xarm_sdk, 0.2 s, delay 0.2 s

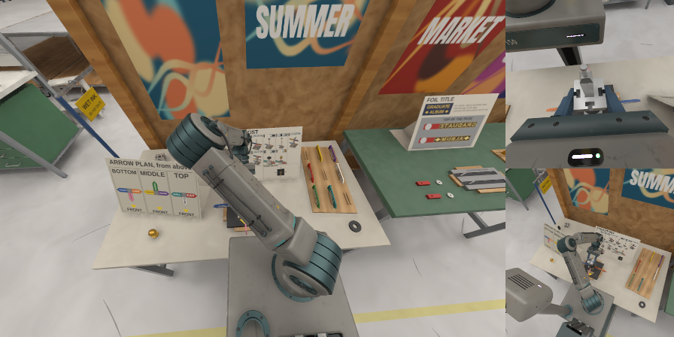R 361 167 197, -73 -1 -68, -1 100 0, 52. Base. Camera -2 146 834, 60 -3 -80, -6 -100 0
arm.set_servo_cartesian([361.5, 167.4, 197.0, -179.7, -46.8, -179.7])
arm.set_gripper_position(401)
base.move(0.0, 0.0, 0.0)

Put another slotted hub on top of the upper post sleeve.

arm.set_servo_cartesian([361.6, 167.6, 166.6, -179.7, -46.5, -179.6])
arm.set_gripper_position(323)
